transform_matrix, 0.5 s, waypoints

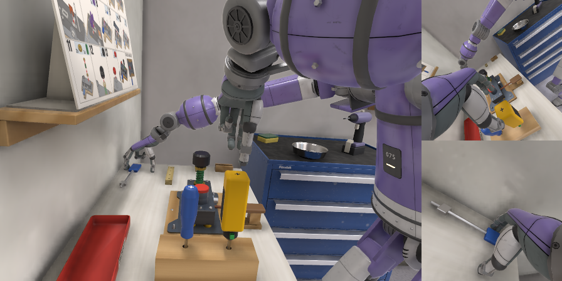R 659 -466 14, 2 -1 -100, 98 -21 2, 84, tips 15 0 124, 24 100 125, 6 97 125, -10 40 66. L 429 74 272, 0 0 -100, 8 100 0, 66, tips 15 -6 124, 24 -87 125, 6 -87 125, -10 -40 66. Base. Camera 552 501 403, -16 -95 -26, -99 14 9
right matrix: 0.206 0.978 0.021 0.659 0.979 -0.206 -0.006 -0.466 -0.001 0.022 -1.000 0.014; gripper: 0.084; thumb: 0.015 0.000 0.124; index: 0.024 0.100 0.125; middle: 0.006 0.097 0.125; ring: -0.010 0.040 0.066
left matrix: -0.997 0.083 -0.001 0.429 0.083 0.997 -0.003 0.074 0.001 -0.003 -1.000 0.272; gripper: 0.066; thumb: 0.015 -0.006 0.124; index: 0.024 -0.087 0.125; middle: 0.006 -0.087 0.125; ring: -0.010 -0.040 0.066
base: 0.000 0.000 0.000

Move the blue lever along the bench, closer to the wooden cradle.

right matrix: 0.206 0.978 0.024 0.660 0.979 -0.206 -0.006 -0.467 -0.001 0.025 -1.000 0.013; gripper: 0.058; thumb: 0.015 0.012 0.125; middle: 0.006 0.088 0.125; ring: -0.010 0.040 0.067
left matrix: -0.997 0.083 -0.001 0.429 0.083 0.997 -0.002 0.074 0.001 -0.003 -1.000 0.272; gripper: 0.067; index: 0.024 -0.088 0.125; middle: 0.006 -0.088 0.125; ring: -0.010 -0.040 0.067
